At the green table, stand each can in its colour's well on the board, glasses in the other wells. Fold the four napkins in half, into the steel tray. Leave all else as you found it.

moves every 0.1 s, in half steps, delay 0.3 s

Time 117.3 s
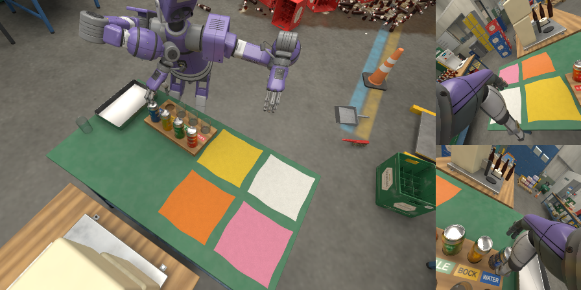C558 R441706441500600500428500430075t515502625i523592625m506592626r490540566e393630454 L562673418499600500517500598096t515512623i521394624m504394625r487393622e585680487

R412504464499502501500
R412506469e429518548
R411508473e427526554
R409508481e424536560
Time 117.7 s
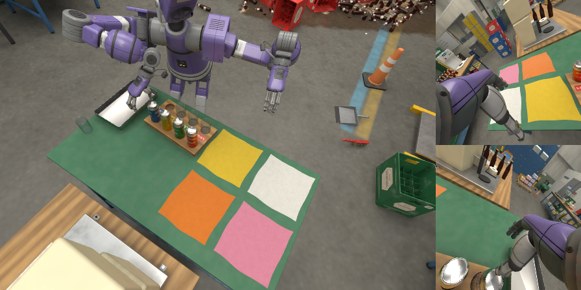C558 R423707432500600500427500431075t515502625i523592625m506592626r490540566e374634462 L562673418499600500517500598096t515512623i521394624m504394625r487393622e585680487

R408512490500498500500e428538567
R409512495500496500500e437532572
R409512498e445530575
R408512499499498501500
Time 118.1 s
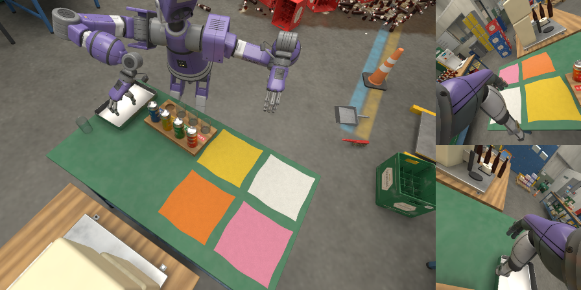C558 R403708427500600500427500431075t515502625i523592625m506592626r490540566e357640474 L562673418499600500517500598096t515512623i521394624m504394625r487393622e585680487

R409512500499496501500
R409512500e461550577
R408512499500498500500e469552571
R408512499500498500500e476542569
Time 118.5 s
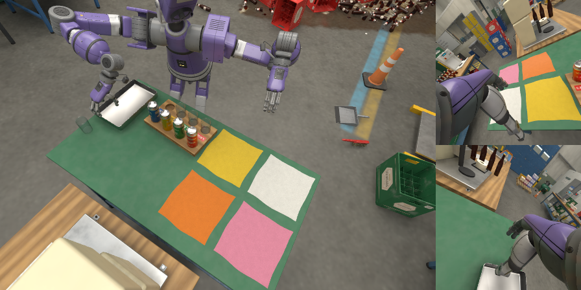C558 R383711427500600500429500429075t515502625i523592625m506592626r490540566e345648490 L562673418500600500517500598096t515512623i521394624m504394625r487393622e585680487

R408512499500496500500e485532561
R407516500
R412526500499498501500
R421542500499498501500
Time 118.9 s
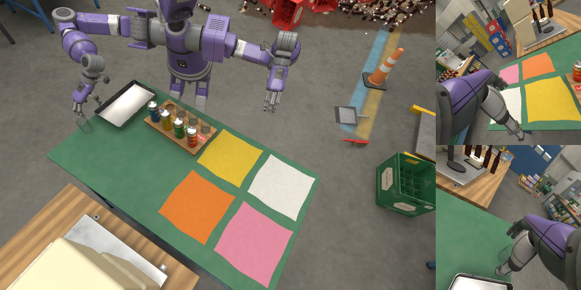C558 R363714427501600500431501428075t515502625i523592625m506592626r490540566e338658506 L562673418500600500517500598096t515512623i521394624m504394625r487393622e585680487

R445562499
R470578499
R490578499
R499570499
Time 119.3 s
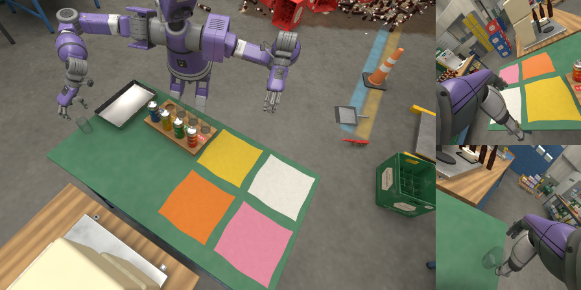C558 R345721427500600500432500426075t515502625i523592625m506592626r490540566e336664516 L562673418500600500517500598096t515512623i521394624m504394625r487393622e585680487

R501554501
R501540501
R500522500
hold
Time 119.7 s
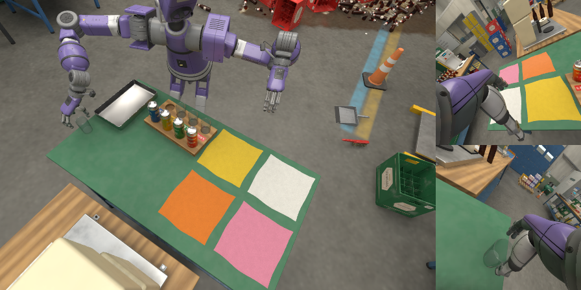C558 R343737427500600500432500426075t515502625i523592625m506592626r490540566e336667514 L562673418500600500517500599096t515512623i521394624m504394625r487393622e585680487

hold
R500500500500498500500
hold
R500500500500500500500
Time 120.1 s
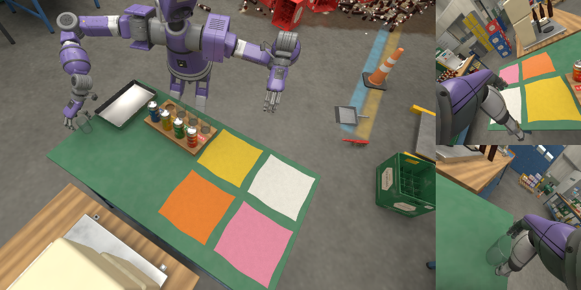C558 R343741427500600500432500426075t515502625i523592625m506592626r490540566e337667513 L562673418500600500517500598096t515512623i521394624m504394625r487393622e585680487

Ri500499500m500499500
Rt500503500i500496500m500495500
Ri500495500
Ri500495500m500495500
Rt500503500i500495500m500495500
Rt500503500i500495500m500495500
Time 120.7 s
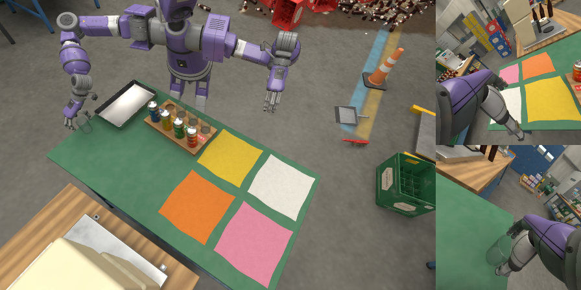C558 R343741427500600500433500426073t515502625i523591625m506590626r490540566e337667513 L562673418500600500517500599096t515512623i521394624m504394625r487393622e585680487

Ri500495500m500495500
Rt500503500i500495500m500495500
Rt500503500i500495500m500494500
Rt500503500i500495500m500494500
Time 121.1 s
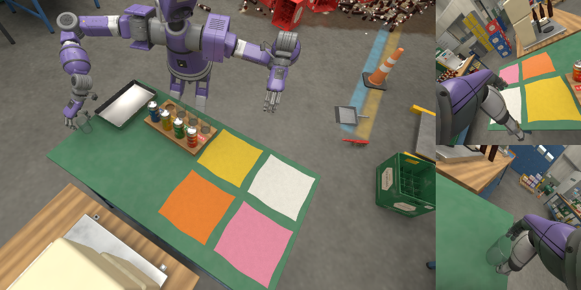C558 R343741427500600500433500426063t515506625i523584625m506584626r490540566e337667513 L562673418500600500517500599096t515512623i521394624m504394625r487393622e585680487

Rt500503500i500495500m500494500
Rt500504500i500495500m500494500
Ri500495500m500494500
Rt499500500i500495500m500494500
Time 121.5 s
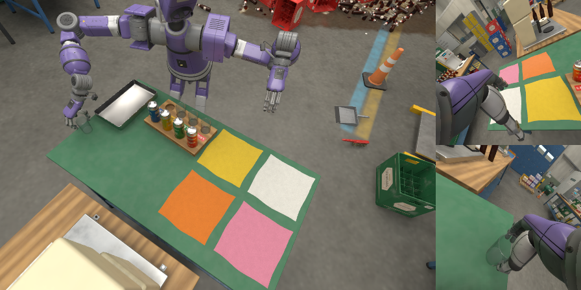C558 R343741427500600500433500426053t515509625i523578625m506577626r490540566e337667513 L562673418500600500517500599096t515512623i521394624m504394625r487393622e585680487

Rt500499500i501500500m500494500
Rt500506500i500498500m500498499
Rt501513499i500496499m500497498r500500498
Rt501519497i499493498m500495497r500500497
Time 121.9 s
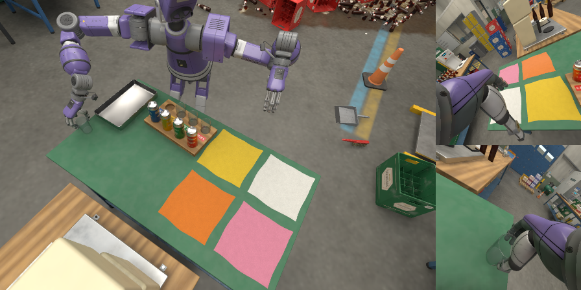C558 R343741427500600500433500426047t515510625i524573626m506571626r490540566e337667513 L562673418500600500517500599096t515512623i521394624m504394625r487393622e585680487

Rt501516498
Rt501517498i499490498m500491497r500500497
Rt500516498r500500497
hold
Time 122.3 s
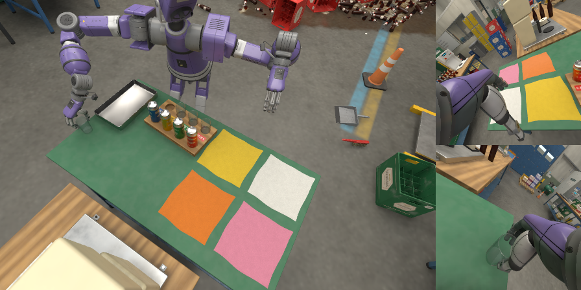C558 R343741427500600500433500426044t515512625i524573625m506570626r490540564e337667513 L562673418500600500517500599096t515512623i521394624m504394625r487393622e585680487

Rm500492498r500500497
hold
hold
R500480500t502516498r500501498
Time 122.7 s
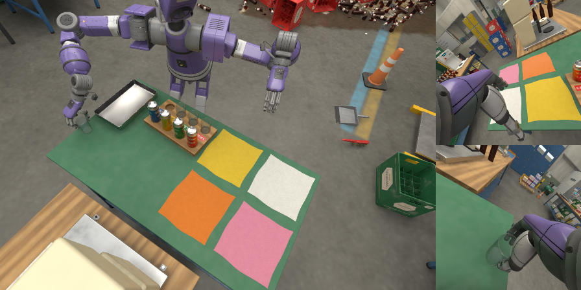C558 R343741427500600500433500426044t515512624i524573625m506569625r490540560e337667513 L562673418500600500517500599096t515512623i521394624m504394625r487393622e585680487

R500456500500502500500
R500430500500504500500
R503416500r500501499
R511410500500504500500
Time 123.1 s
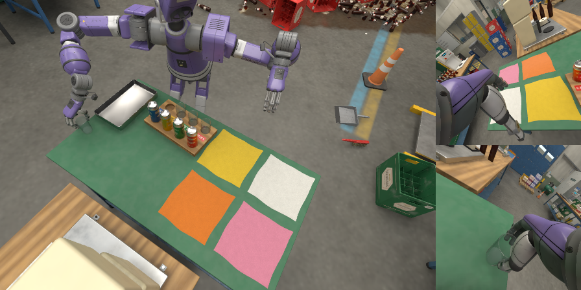C558 R343740427500600500433500426044t515512624i524572625m506570626r490541558e337667514 L562673418500600500517500599096t515512623i521394624m504394625r487393622e585680487

R525416500500504500500
R548426500500510500500r500501499
R568442500501516499500
R582460500503518500500
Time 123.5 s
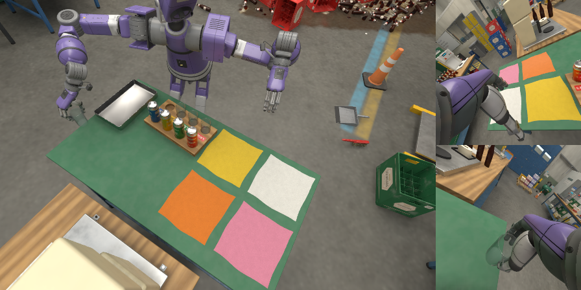C558 R344723427500600500431500428044t516512624i524572625m506569626r490542556e336665517 L562673418500600500517500599096t515512623i521394624m504394625r487393622e585680487

R588470500501518501500
R588474500500518500500e521462428
R589474501500518500500e528454424
R588474503500518500500
